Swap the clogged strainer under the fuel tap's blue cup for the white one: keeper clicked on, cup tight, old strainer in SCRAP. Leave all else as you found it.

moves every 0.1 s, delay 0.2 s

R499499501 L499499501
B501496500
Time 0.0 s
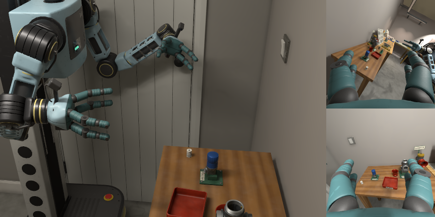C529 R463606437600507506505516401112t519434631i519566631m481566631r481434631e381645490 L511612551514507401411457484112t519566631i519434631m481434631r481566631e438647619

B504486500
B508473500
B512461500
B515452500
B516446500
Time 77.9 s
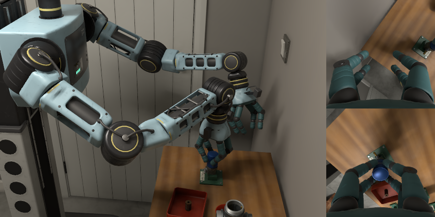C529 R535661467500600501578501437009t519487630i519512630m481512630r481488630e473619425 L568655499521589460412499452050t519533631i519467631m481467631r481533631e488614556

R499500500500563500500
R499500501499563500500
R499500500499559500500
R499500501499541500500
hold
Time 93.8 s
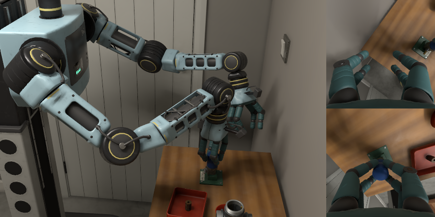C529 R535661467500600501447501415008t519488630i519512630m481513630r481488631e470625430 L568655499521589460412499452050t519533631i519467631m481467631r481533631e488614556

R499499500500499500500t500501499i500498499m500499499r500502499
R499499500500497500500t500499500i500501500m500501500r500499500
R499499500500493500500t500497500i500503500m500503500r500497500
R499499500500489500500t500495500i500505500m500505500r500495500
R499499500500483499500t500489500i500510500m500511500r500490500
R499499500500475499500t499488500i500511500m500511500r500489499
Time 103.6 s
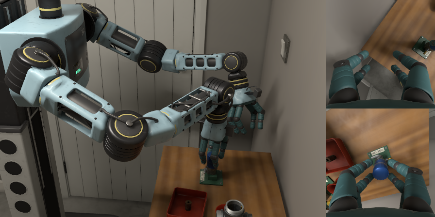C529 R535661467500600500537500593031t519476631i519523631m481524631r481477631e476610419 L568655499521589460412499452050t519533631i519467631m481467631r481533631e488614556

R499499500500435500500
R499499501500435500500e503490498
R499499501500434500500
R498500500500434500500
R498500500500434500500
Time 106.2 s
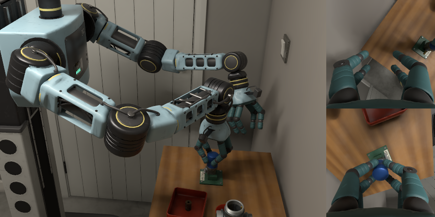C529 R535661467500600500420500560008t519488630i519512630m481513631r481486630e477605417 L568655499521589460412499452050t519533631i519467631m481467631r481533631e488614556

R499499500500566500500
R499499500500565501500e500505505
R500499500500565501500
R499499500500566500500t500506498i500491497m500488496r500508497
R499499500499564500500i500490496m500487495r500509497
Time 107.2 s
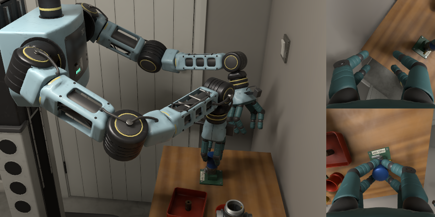C529 R535661467499600500532500595002t520491629i519510630m481512631r481486630e476610419 L568655499521589460412499452050t519533631i519467631m481467631r481533631e488614556

R499499500500501500500t499502499i500494497m500490496r500509497
R499499500500504500500
R499499500500510500500t499503498i500493496m500489495r500510496
R499499499500516500500
R499498499500520500500i500494497m500489495r500509496
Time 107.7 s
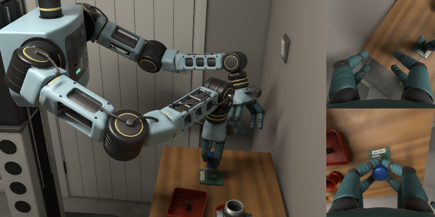C529 R535661467499600500533500594003t520491629i519510629m481512631r481485630e476610419 L568655499521589460412499452050t519533631i519467631m481467631r481533631e488614556

R499498500500521500500t499506498i500490496m500484493r500513495
R499498500500520500500t499509496i500485493m500479490r500518492
R499498500500518500500t499510495i500485492m500478489
R499498499500512500500
Rt499508496i500488494m500479490r500516493
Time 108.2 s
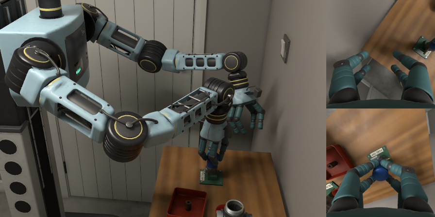C529 R535661467500600500559500581000t519491629i519507629m481514631r481487630e475611419 L568655499521589460412499452050t519533631i519467631m481467631r481533631e488614556

Ri500489494m500480490
Rr500515493
hold
Rt500506497i500492495m500484493r500511495
Rt500502499i500497498m500494498r500504498
R500498499t500499500i500501500m500501500r500499500
Rt500497500i500503500m500503500r500497500
R500496499t500495500i500505500m500504500r500495500
R500487499t500480501i500523501m500516499r500480501
R499476499501502499500t500479502i500529502m500519499r500476501
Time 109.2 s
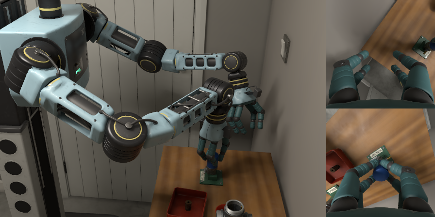C529 R535661467500600500564500577002t519490629i519507629m481517631r481486630e475612419 L568655499521589460412499452050t519533631i519467631m481467631r481533631e488614556

R493467498502501495500t500484501i500530500m500515499r500481500
R484465497502500490500i500513501m500505500r500494501e490493475
R477470496503500485500i500501500m500499500r500502500
R473477496503500483500i500495501
R473484496503500484500
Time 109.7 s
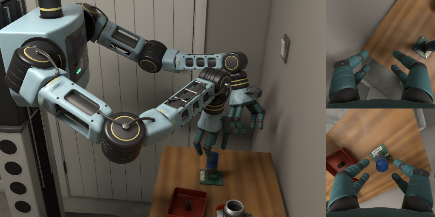C529 R533651466506600502565495576053t519468631i519537630m481535631r481464631e474609415 L568655499521589460412499452050t519533631i519467631m481467631r481533631e488614556

R476487496503500485500r500501500
R482490497503500489500
R487493499502500492500
R493496500
hold
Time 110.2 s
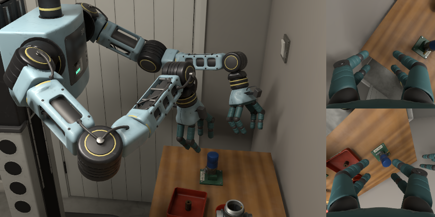C529 R523643464530595506562475575048t519468631i519532631m481532631r481468631e463610401 L568655499521589460412499452050t519533631i519467631m481467631r481533631e488613556

hold
hold
R498499501
hold
hold
hold
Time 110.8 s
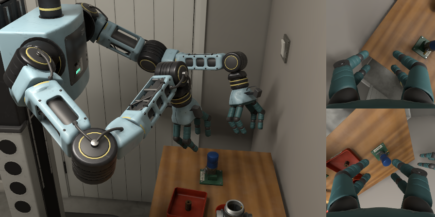C529 R522642464533594507561473574048t519468631i519532631m481532631r481468631e462610399 L568655499521589460412499452050t519533631i519467631m481467631r481533631e488613556

hold
hold
hold
hold
hold
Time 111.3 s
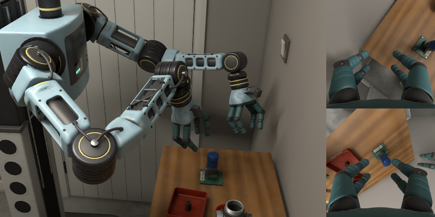C529 R522642464533594507561473574048t519468631i519532631m481532631r481468631e462610399 L568655499521589460412499452050t519533631i519467631m481467631r481533631e488614556

hold
hold
hold
hold
hold
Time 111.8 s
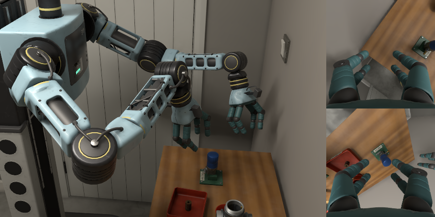C529 R522642464533594507561473574048t519468631i519532631m481532631r481468631e462610399 L568655499521589460412499452050t519533631i519467631m481467631r481533631e488614556

done
